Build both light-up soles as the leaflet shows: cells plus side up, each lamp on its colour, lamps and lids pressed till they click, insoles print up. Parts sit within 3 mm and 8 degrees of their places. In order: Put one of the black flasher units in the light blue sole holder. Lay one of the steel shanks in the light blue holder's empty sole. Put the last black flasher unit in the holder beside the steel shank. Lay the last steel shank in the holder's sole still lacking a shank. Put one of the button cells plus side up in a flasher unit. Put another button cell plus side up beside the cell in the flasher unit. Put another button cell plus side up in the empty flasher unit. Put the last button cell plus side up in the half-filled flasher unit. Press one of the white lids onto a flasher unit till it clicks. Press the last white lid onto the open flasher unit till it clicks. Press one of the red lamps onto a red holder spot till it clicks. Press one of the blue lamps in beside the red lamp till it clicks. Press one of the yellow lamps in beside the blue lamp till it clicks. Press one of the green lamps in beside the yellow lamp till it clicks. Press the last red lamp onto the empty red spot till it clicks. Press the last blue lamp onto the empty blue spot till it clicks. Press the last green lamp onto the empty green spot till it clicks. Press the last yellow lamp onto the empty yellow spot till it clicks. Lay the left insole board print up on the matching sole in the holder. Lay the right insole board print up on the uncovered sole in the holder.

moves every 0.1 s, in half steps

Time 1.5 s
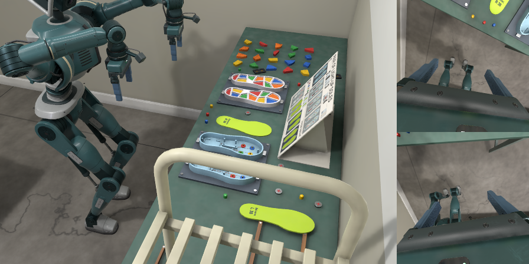C540 R431682520500600500486500401110e364632488 L474687597501600500485500401110e444651663

hold
R500494500 L500494500
R500480500e500482500 L500480500e500482500
R500464500e500464500 L500464500e500464500
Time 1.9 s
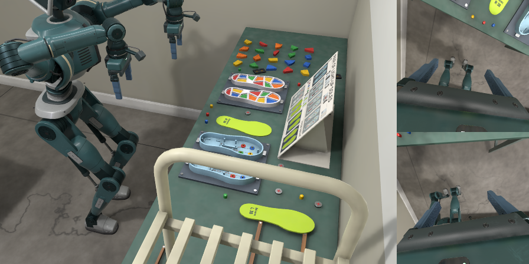C540 R431679520500600500486500401110e364631488 L474684597500600500485500401110e444649663

R500456500e500454500 L500456500e500454500
R500458500e500456500 L500458500e500456500
R500468500e501464498 L500468500e502464501
R500484500e501480498 L500484500
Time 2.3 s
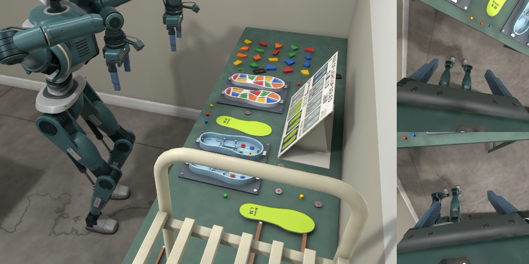C540 R431671520500600500486500401110e364621488 L474676597501600500485500401110e444640663

hold
hold
hold
hold
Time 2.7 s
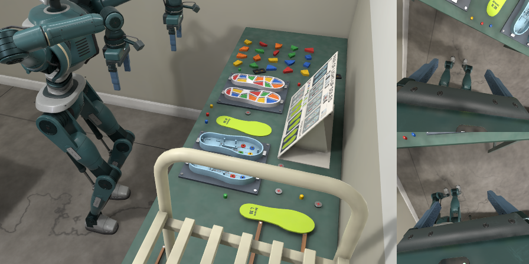C540 R431671520500600500486500401110e364621487 L474676597501600500485500401110e444640663

hold
R499500502
R501502504505504498500
R503502510510510497500
R505504515513514494500e488502498
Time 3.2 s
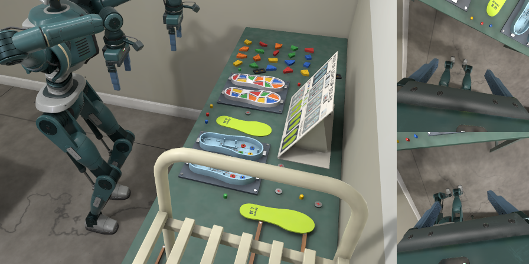C540 R431671521501600503483503402110e364622487 L474676597501600500485500401110e444640663

R508504520518518492500e484500498
R508500524525524490500e478504496
R511500529531530490500e475508493
R515498533536536490500e474510490
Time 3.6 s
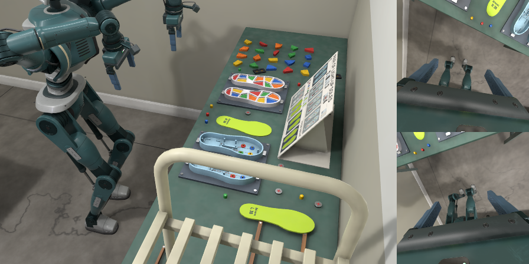C540 R433672526510598520467522408110e359622486 L474676597501600500485500401110e444640663

R519490537540542489500e472512490
R522484540548546490500e468516488
R526478539554550492500e468520488
R531468537562556495500e466524488
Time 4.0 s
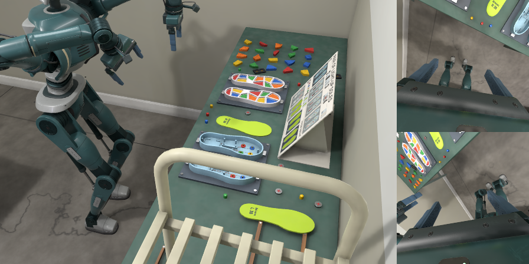C540 R438669534526585545443552436110e353625484 L474676597501600500485500401110e444640663

R535458532567560497500e466526488
R540450523575562500500e466528488
R543442511581564504500e467534486
R546438498588564509500e469536486
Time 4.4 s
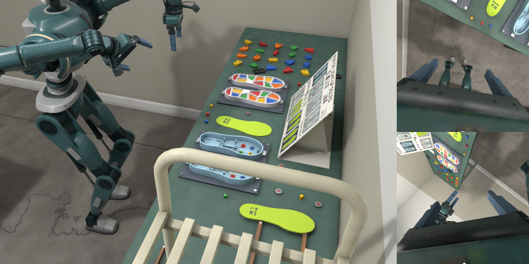C540 R446659540552554566427568501110e346631481 L474676597500600500485500401110e444640663

R545438480594564511500e471540487
R545442463599564515500
R543450447603562521500
R541466434608560525500
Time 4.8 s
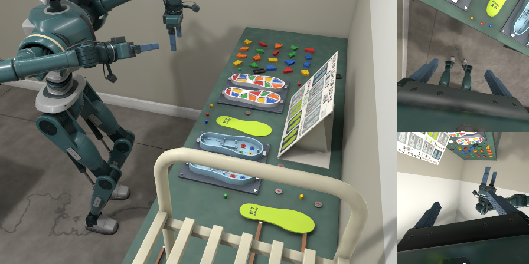C540 R455646533578516561438530572110e341640478 L474676597501600500485500401110e444640663

R536484424612558526500
R530508417613556529500
R524532417610554530500
R516556423609554534500
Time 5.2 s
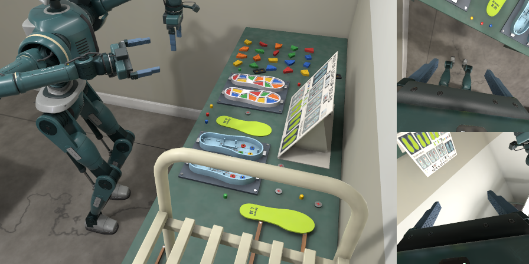C540 R462647517596498528474450583110e339650475 L474676597501600500485500401110e444640663

R508578433607552535500
R497596444601552537500
R487612455596552540500e515534493
R474626465595554543500e516538491
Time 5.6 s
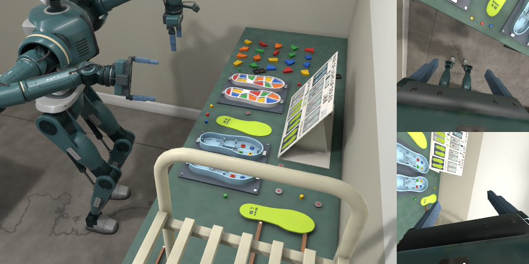C540 R463667505598518496519405526110e341658474 L474676597501600500485500401110e444640663

R462632471592558544500e517532494
R445636471589564548500e514520497
R431632473586570551500e510512497
R424616476576570547500e505508498
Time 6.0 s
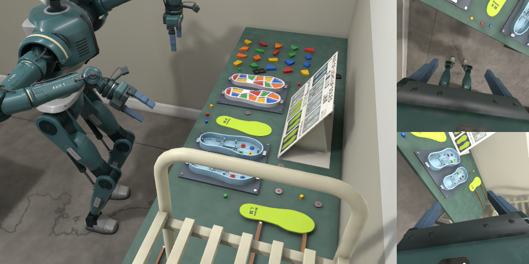C540 R452694499578559480544425451110e343663473 L474676597500600500485500401110e444640663

R420602486566568546500e503508497
R416586497558566545500e503508497
R416570508550562544500e503508497
R421558513541556540500e503510499 Le502500501
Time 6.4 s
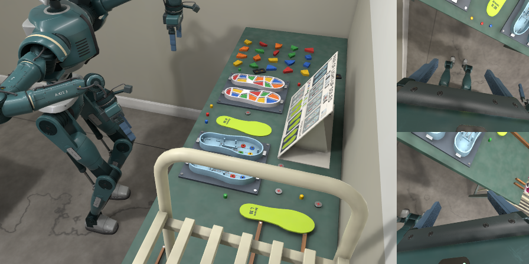C540 R435713498543589483527470409110e343664473 L474676597501600500485500401110e444640663

R425546517533548538500e503508499
R434532518527544536500e503504499
R438526518522538532500e503502499
R451516518518530528500e502502501
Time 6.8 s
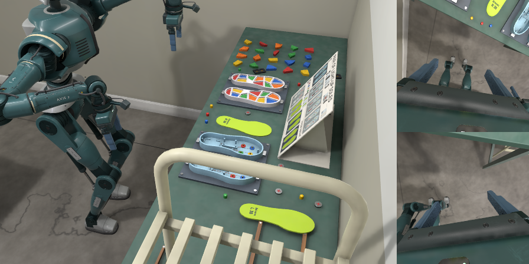C540 R421721501515599493500493400110e344665473 L474676597500600500485500401110e444640663

R460510515513524522500e503502499
R470506512511518517500e503502499
R478504507506512513500e500502500
R489502502e502502501
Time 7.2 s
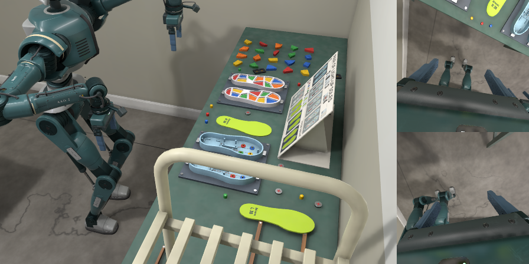C540 R414723503501600500486500401110e344665473 L474676597501600500485500401110e444640663

R497500501501502503500
hold
hold
hold
L498500499
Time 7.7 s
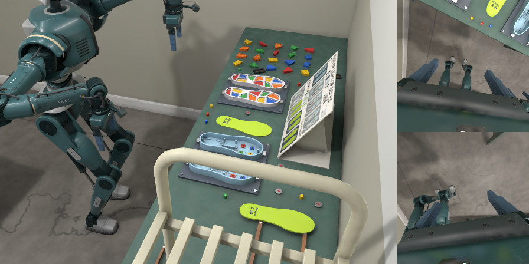C540 R413723503500600500485500401110e344666473 L474676597501600500485500401110e444640663

L498502495497498501500
L493502489492496504500
L492504482487494506500e501504509
L487504476482490508500e500500513
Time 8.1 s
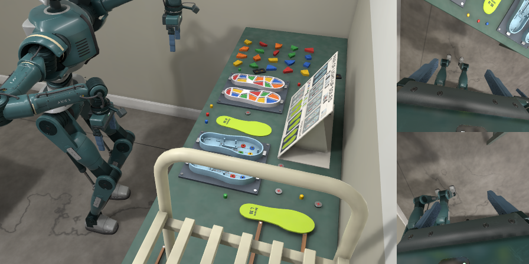C540 R413723503500600500486500401110e344666473 L472677594498600493488493401110e444641664

L481504470476486513500e500502517
L477500464471484515500e503510520
R500500500 L473496456467480520500e503510520
L471490451465476526500e503512522
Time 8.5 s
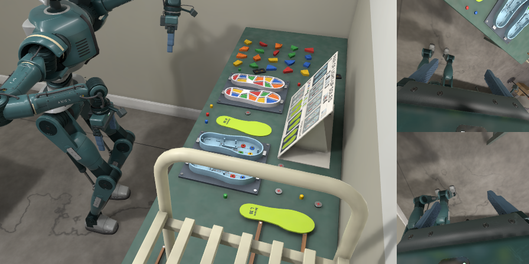C540 R413723503500600500486500401110e344666473 L467677585488595471504471404110e444642668

L467484450462472529500e504514525
L466474447459468536500e502516530
L466462447457464542500e501516532
L470450449456460550500e500516534
